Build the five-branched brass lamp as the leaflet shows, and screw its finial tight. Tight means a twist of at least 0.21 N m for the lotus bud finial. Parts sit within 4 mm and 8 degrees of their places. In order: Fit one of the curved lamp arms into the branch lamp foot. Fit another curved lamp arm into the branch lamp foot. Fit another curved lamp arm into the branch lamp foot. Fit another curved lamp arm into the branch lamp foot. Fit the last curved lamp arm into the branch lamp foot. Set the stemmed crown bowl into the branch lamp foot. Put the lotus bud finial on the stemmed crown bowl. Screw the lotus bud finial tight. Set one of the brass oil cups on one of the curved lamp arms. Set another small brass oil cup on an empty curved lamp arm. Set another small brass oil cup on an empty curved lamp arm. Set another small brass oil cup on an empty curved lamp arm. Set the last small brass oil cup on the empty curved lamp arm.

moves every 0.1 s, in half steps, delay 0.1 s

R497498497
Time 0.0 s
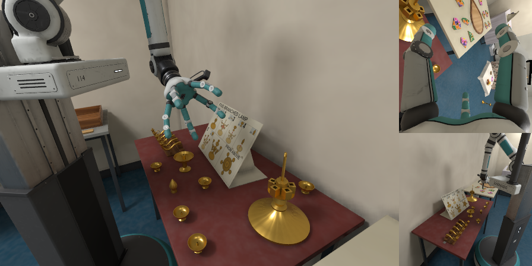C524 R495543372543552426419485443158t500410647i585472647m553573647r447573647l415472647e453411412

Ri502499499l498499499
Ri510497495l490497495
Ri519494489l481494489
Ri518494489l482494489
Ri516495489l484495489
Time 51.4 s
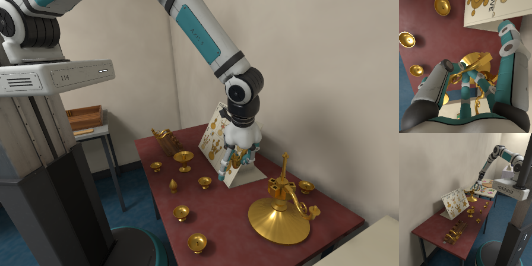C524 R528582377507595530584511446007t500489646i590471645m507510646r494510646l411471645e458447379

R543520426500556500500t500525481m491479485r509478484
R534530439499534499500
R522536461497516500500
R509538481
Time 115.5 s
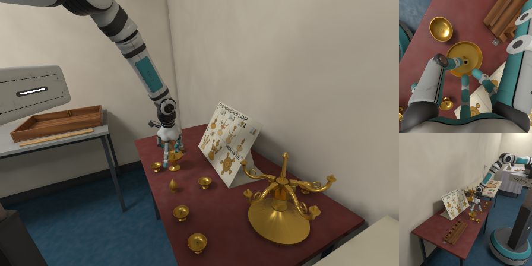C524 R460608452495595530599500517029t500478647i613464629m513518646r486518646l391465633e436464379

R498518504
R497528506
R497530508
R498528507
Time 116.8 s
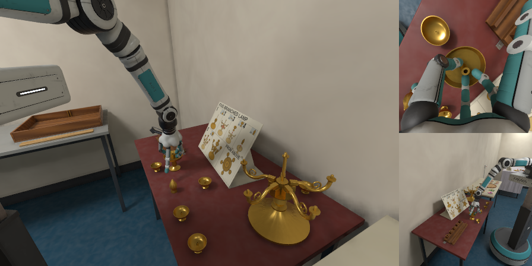C524 R459617455495595530599500517026t500480647i613464629m512517647r487517647l391465633e435475381

Rt500505500m497496500r503496500
Rt500505500m497496500r503496500
Rt500505500m497496500r503496500
Rt500500499m497496500r503495500
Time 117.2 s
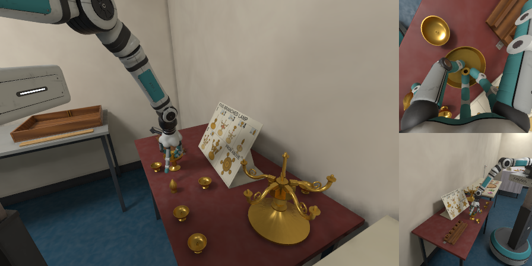C524 R459617454495595530599500517016t500485647i613464629m509513647r490513647l391465633e435475381

Rt500507496i499500500m497495497r503495497
Rt500517489i497501503m491488491r509488491l499499499
Rt500526482i494502505m487482484r513482484l502500502
Rt500527481i494502505m486481484r514481484l504501504
Ri494502505l505502504
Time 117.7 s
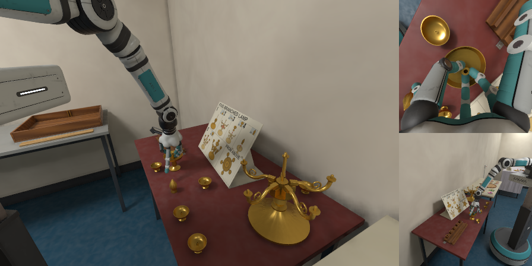C524 R459617454495595530599500517012t500486646i610464631m508511646r492511646l392465634e435475381

Ri494502505r513482485l506502504
Ri494502505
Ri494502504l501501501
Ri494502504
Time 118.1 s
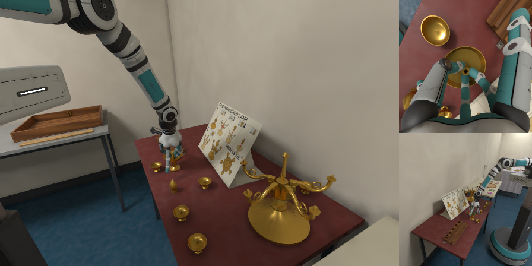C524 R459617454495595530599500517011t500487646i603467638m508511646r492511646l402468641e435475381

hold
R500494497i495501503l499499499
hold
hold
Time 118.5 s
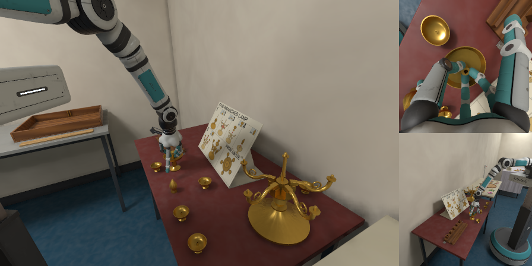C524 R459617454495595530599500517011t500487646i597469642m508511646r491511646l400468640e435475381

Ri498501501r515482484l501500501
hold
R499494499
R499482499i498501501r515482485
R500468497t500525483m487481484l499500499
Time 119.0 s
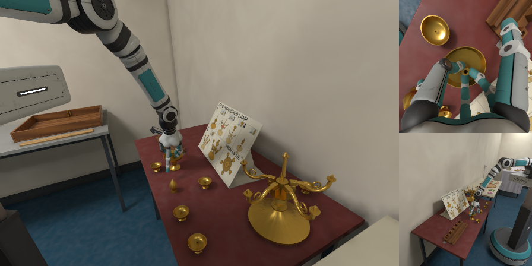C524 R459616455495595530599500517011t500487646i593470644m508511646r491511646l402468641e435474381

R505450490
R515432484500502500500i498500501l499500500
R530420470500510500500l503501502
R546418456500516500500l502501501
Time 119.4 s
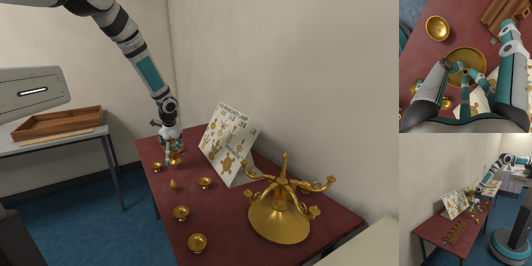C524 R462605452496595530599500515011t500487646i591470645m508511646r491511646l400467640e436465379

R558420445499524501500l499500500
R567422440497530500500
R571424436497532500500
R573428434497532500500r516483484l499500499
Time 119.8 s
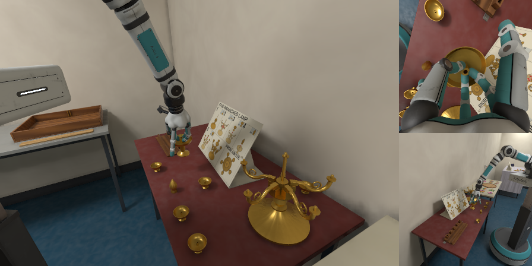C524 R475588440501595530600500496011t500487646i591470645m508511646r491511646l402468641e441447372

R573432431497532500500l502501501
R574434430496532501500
R577434430496532501500l504501502
R579436429497532500500
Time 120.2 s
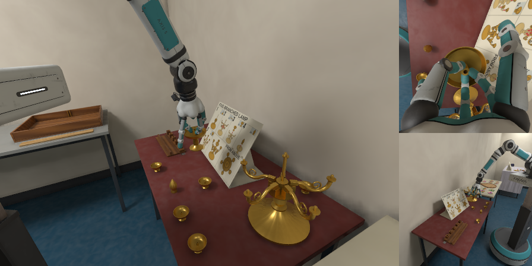C524 R492574425507596527596500472011t500487646i591470645m508511646r491511646l403469642e445434361

R579438429497534500500l504501502
R579442429497534500500
R579442429497532500500l504501502
R580444427496532501500
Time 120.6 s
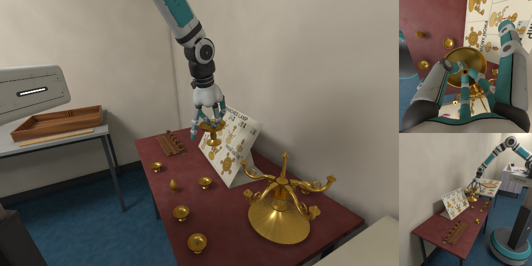C524 R510561410513596523586500449011t500487646i591470645m508511646r491511646l407470644e449426350

R582446426497532500500
R582448426499532501500
R582452426499532501500
R582454426497532500500
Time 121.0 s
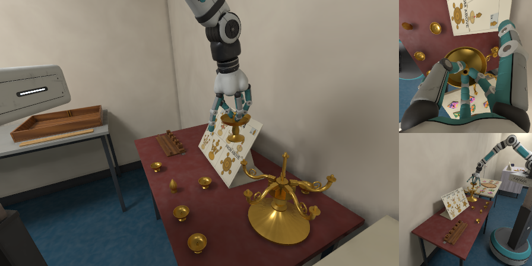C524 R528550394517597518571501430011t500487646i591470645m508511646r491511646l409470645e453422341

R580458427497532500500
R579464429499530501500
R573476434499524501500
R564486442499518501500
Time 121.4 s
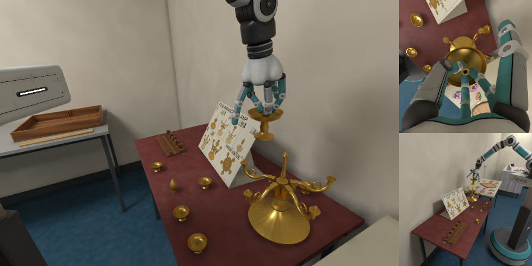C524 R546543378519597513553501415011t500487646i591470645m508511646r491511646l409471645e458422333

R549504453499512499500
R537518464499506499500
R519528480
R506528492
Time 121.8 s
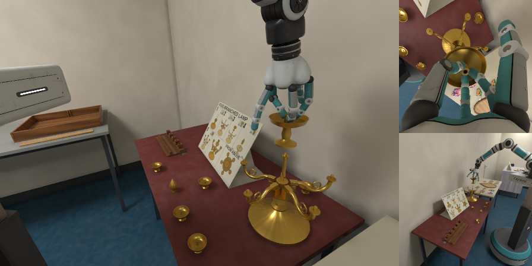C524 R557546368519598510547500412011t500487646i591470645m508510646r491511646l409471645e464428329

R499518496
hold
hold
hold
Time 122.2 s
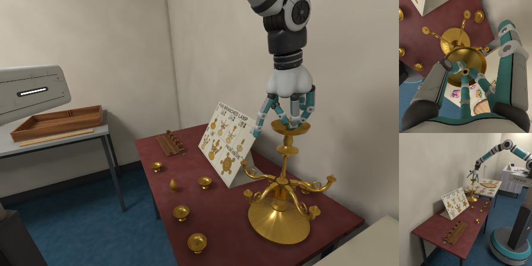C524 R557549368520598510547500412011t500487646i591470645m508510646r491511646l409471645e466431329

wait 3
R496496498
Rt499525482m487482485r517483484l501501500
R496496498
hold
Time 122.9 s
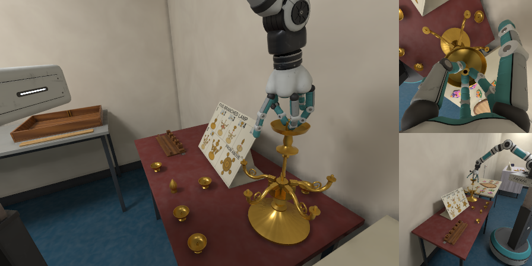C524 R557550368520598510547500412011t500487646i591470645m508511646r491511646l410471645e466430330

hold
R496498498
R496500498503500503500
R499504499
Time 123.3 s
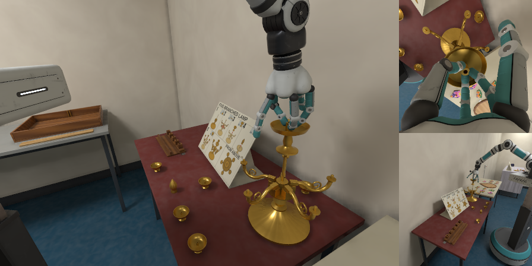C524 R557550368519598510547500412011t500487646i591470645m508511646r491511646l411471645e466431330

R500506497
R497506497
R496506498
R496506498
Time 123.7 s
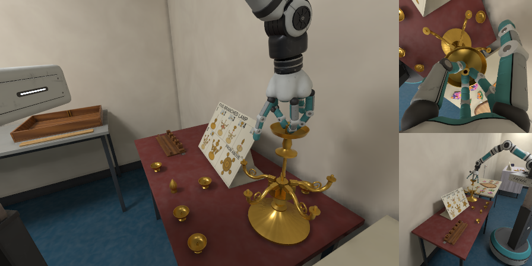C524 R557552368518598511547501412011t500487646i591470645m508511646r491511646l411471645e467432330

R497506497
R499502499500500500500
hold
R496496498
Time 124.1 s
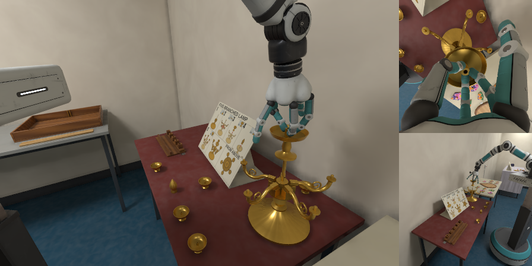C524 R557554368518598511547501412011t500487646i591470645m508511646r491511646l411471645e468433330

hold
R497496497
R499504499
R497518497
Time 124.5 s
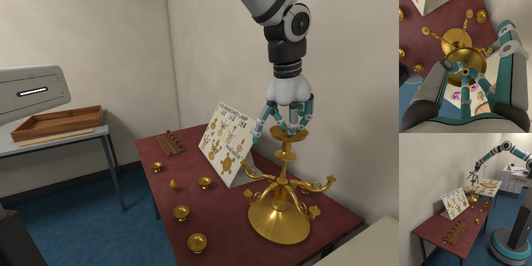C524 R557554368518598511547501412011t500487646i591470645m508511646r491511646l411471645e468433330

R497534497
R497544497500502500500
R496550498
R497552500500500500500
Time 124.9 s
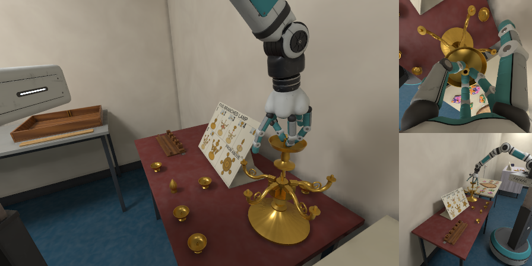C524 R557564368518598511546501411011t500487646i591470645m508511646r491511646l411471645e470438331

R499546499
R497538497t499525483
R497524497
R496514498
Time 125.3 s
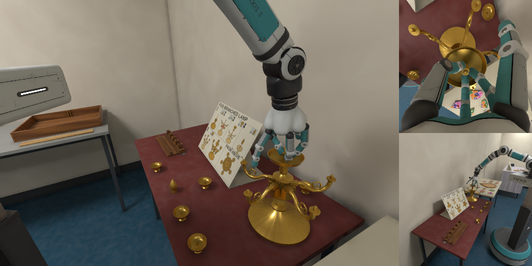C524 R557574368517598511546501411011t500487646i591470645m508511646r492511646l411471645e473446332

R496506498
hold
R499496499
hold
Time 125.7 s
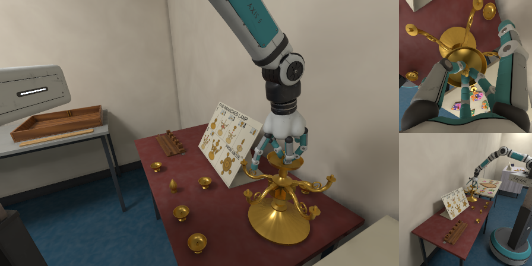C524 R557576368518598511546501411011t500487646i591470645m508511646r492511646l411471645e474448332

Rt499525483
Rt499525483
Rt499525483
R497498497t499513492m493490493r509491493
Rt500500499m500499500r500499500
Rt500499500m500501500r500501500
hold
Rt500500499m500500499r500501499
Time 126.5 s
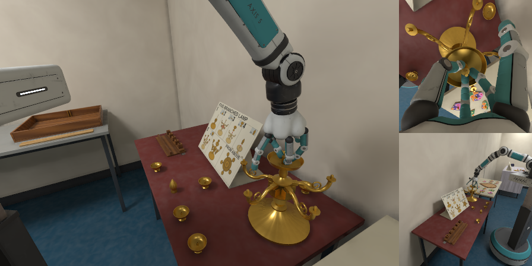C524 R557576368518598511546501411015t500485647i591470645m509512647r490512647l411471645e474448332

Rt500500499m501500499
Rt500495499i501500499m503504499r498504499l498499499
Rt500492500i512496493m505506500r496506500l489496494
Ri516495490m504506501l484495491
Rt500497501i516495489m502503501r498503501l485495490
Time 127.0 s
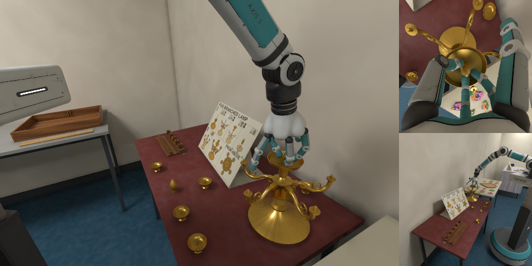C524 R557576368518598511546501411026t500479646i597468642m512516646r488517646l405469642e474448332

Rl488496491
Ri507498494l492497493
Ri505498495l494498495
hold
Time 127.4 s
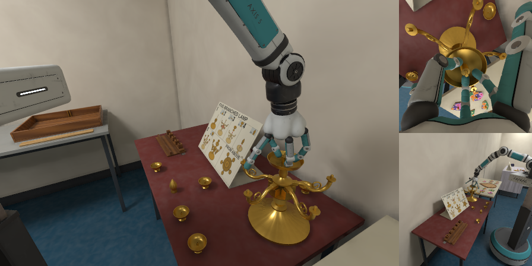C524 R557576368518598511546501411030t500477647i610464632m513518646r486519646l390464632e474448332

hold
R494484497t500496500m502503500r498503500
R492468497t500493500m504506500r496505500
R487450495i501500500r496505500
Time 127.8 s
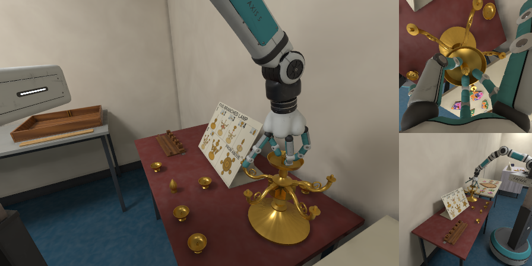C524 R556574368518598511546501411033t500475647i612463629m514519646r486520646l387464629e473447332

R478440496500496500500
R450446507499484501500
R422462522497472503500
R403486536496454504500
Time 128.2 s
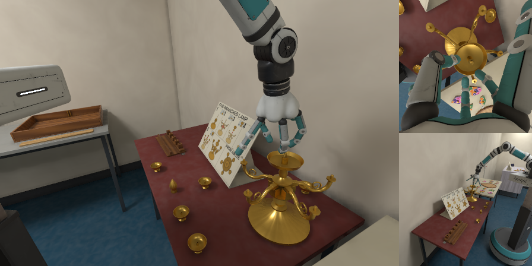C524 R549563369516598512553501415043t500470647i613463629m517524646r482524647l387464630e468436331

R396508543497440506500
R393524546497434506500
R396532546494434505500
R399538546493434504500
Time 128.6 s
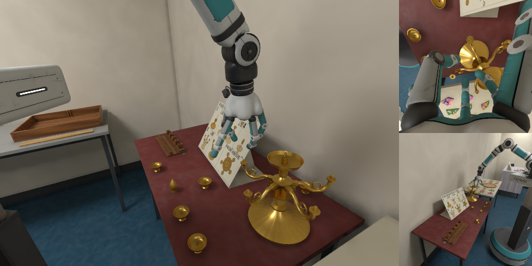C524 R526566379508599514585501447044t500470647i613463629m517524646r482524647l387464630e462428336

R399540546494432503500
R399544546496432501500
R401548546494434500500
R404552546494434500500
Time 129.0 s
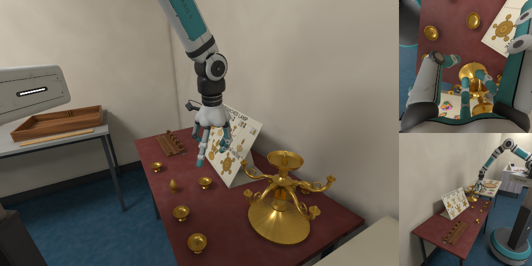C524 R504576390500599511600500496044t500470647i613463629m517524646r482524647l387464630e457430346

R406554545494434500500
R407556544493434498500
R409560542494434497500
R413564541496436496500
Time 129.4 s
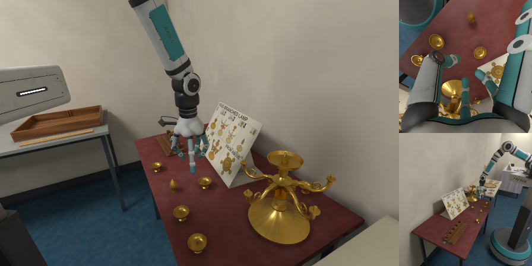C524 R484589400498600504589500545044t500470647i613463629m517524646r482524647l387464630e451437358

R420566537496440496500
R432564532497448497500
R445560526499458499500
R462556518500472497500
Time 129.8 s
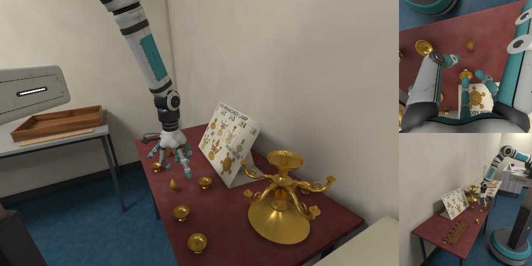C524 R468603408499600500562500579044t500470647i613463629m517524646r482524647l387464630e444447370

R474552510501484499500
R486544505
R493536501
R497520500500500500500
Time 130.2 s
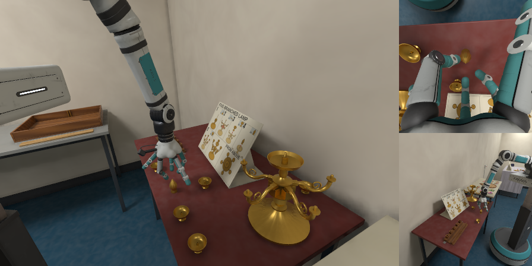C524 R463614411500600500553500585044t500470647i613463629m517524646r482524647l387464630e441458375

R499506499
hold
hold
hold
hold
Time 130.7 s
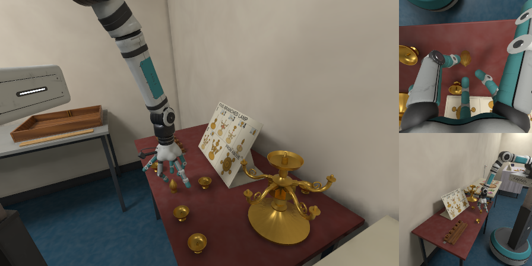C524 R463616411500600500553500585044t500470647i613463629m517524646r482524647l387464630e442460375

hold
R501498499
hold
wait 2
R499512499
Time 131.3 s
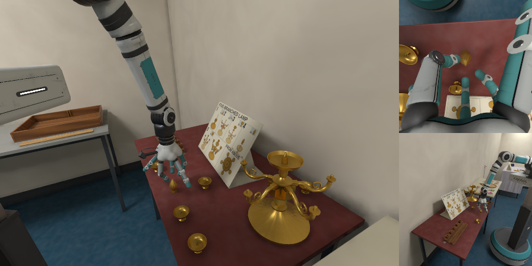C524 R464617411500600500553500585044t500470647i613463629m517524646r482524647l387464630e442460375

R499528499
R499540499
R499546499
R499540499501500499500
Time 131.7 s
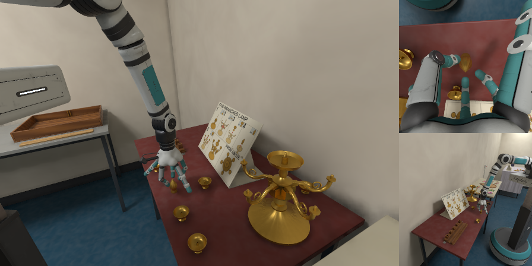C524 R464624411500600500553500585044t500470647i613463629m517524646r482524647l387464630e442466376

R499530499
R499516499
hold
hold
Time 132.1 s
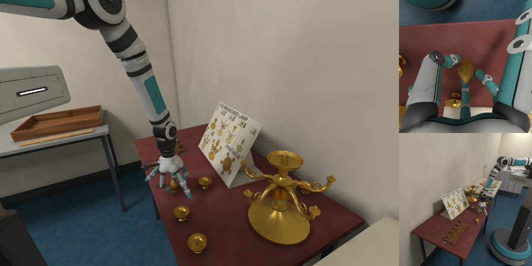C524 R464630411500600500553500585044t500470647i613463629m517524646r482524647l387464630e442473377

hold
Rt500504500m498498500r502497500
Rt500505500m497496500r503496500
Rt500505500
Rt500505500m497496500r503496500
Rt500505500m497496500r503496500
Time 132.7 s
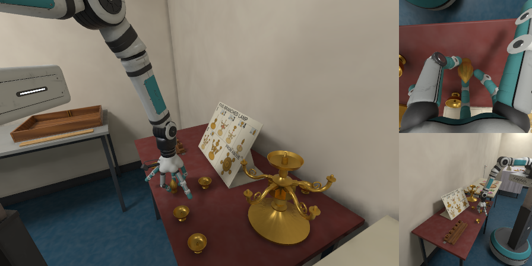C524 R464629411500600500553500585036t500475647i613463629m515521647r484521647l387464630e442473377

Rt500505500m497496500r503496500
Rt500500499m497496500r503496500
Rt500502499m499499500r501499500
Rt500513494i498501502m494492495r506492495l501500501
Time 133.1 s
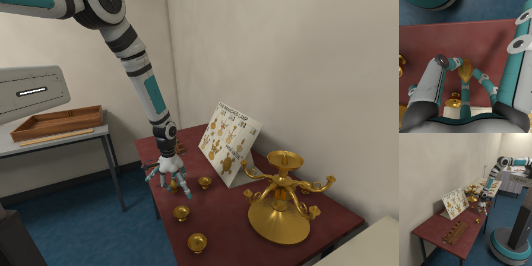C524 R464629411500600500553500585028t500477647i613463629m513518647r487517647l387464630e442473377

Rt500523488i495502504m489485490r511486490l504501504
Rt500528482i494502505m486480485r514480485l506502505
Ri494502505l507502506
Ri494502505l506502505
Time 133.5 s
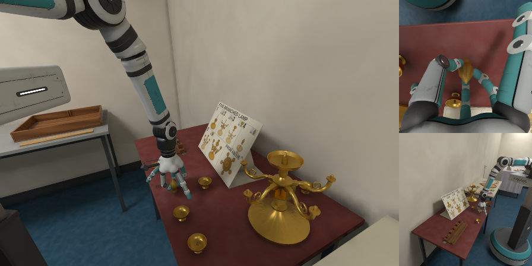C524 R464630411500600500553500585025t500481646i608465633m512517646r488517646l392465634e442473377

Rt500525483i494502505l506502505
Ri494502504l506502505
Ri494502504
Rt500525484i493502504
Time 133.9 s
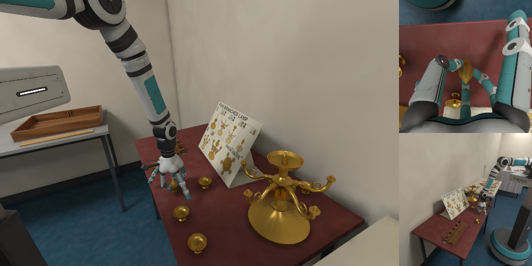C524 R464630411500600500553500585024t500481646i601467639m512517646r488517646l399467639e442473377

R499490499i493502504m486480485
R499478499i493502504
R503460497500498500500
R509440495500496500500i496501502
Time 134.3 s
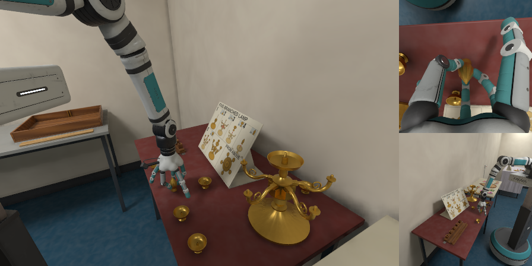C524 R464627411500600500553500585024t500481646i593470643m512517646r488517646l400468640e442471376

R523424487500484500500
R542414478500468500500
R560412470500452500500
R572412467499438499500
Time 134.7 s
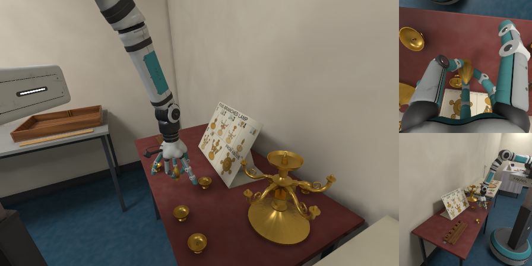C524 R471610408500600501537499593024t500481646i590470645m512517646r488517646l400468640e445457372

R580414463497430500500
R584418462499430501500
R585422460500430500500
R587424459499428499500
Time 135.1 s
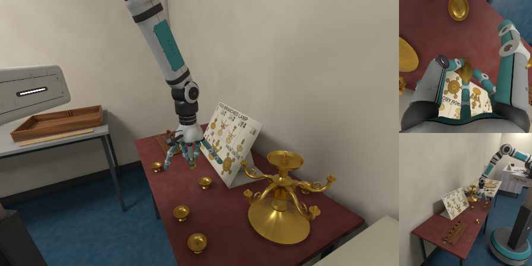C524 R489592400500600501486499599024t500481646i590470645m512517646r488517646l400468640e451443362

R588426458499428499500
R591428458500430500500
R593430456500430500500
R593432456499430499500
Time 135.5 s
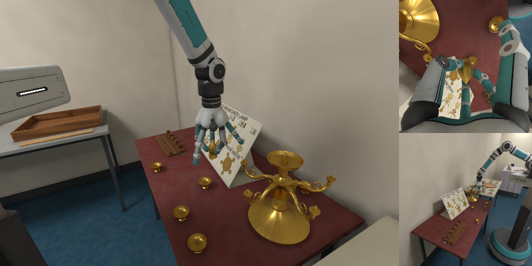C524 R509577390499600501437499578024t500481646i590470645m512517646r488517646l400468640e457436351

R594436455499430499500
R596440454499430499500
R596444454501430499500
R594448455501432499500
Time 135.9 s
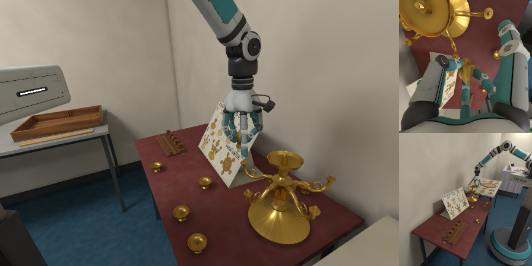C524 R530563380500600500406500535024t500481646i590470645m512517646r488517646l400468640e462434342

R590458456499438499500
R584470459499448499500
R571490465500462500500
R557510473501476499500
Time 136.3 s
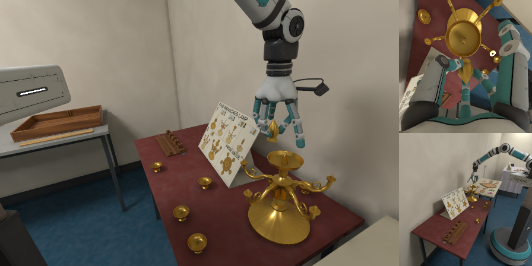C524 R550556371500600500400500492024t500481646i590470645m512517646r489517646l400468640e469440335

R535524482500488497500
R515532489
R502526496t500524485i499501500m485480485r512479486
R499510499500500500500
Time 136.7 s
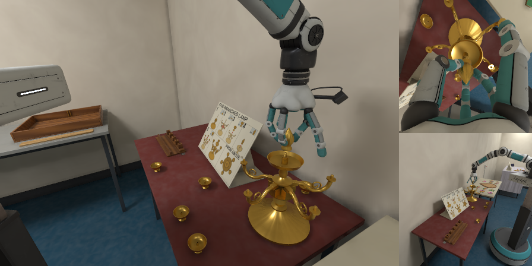C524 R557562368500600500401500484024t500481646i590470645m512517646r488517646l400468640e474449333

hold
R496498498
R496498498
hold
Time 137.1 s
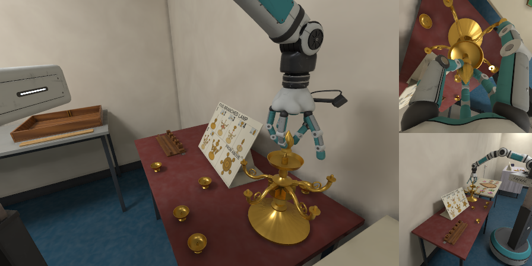C524 R557563368500600500401500484024t500481646i589471645m512517646r488516646l400468640e474451334

hold
hold
hold
R496496498
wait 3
R497498497
R494500497
R494504497
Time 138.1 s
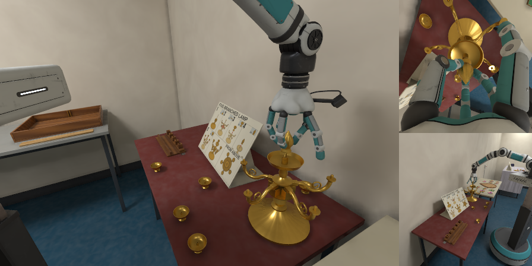C524 R557564368500600500401500484024t500481646i589471645m512517646r488516646l400468640e474451334

R497504497
R499506499
R499506499
R496506498
